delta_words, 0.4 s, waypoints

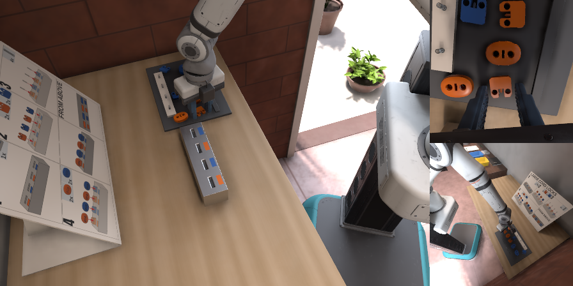R -70 642 629, -6 100 7, 85 1 52, 32. Base. Camera 664, -4 78 63, 100 5 0

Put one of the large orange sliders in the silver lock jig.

R right 0 tipaway 0 close 14 B500500500
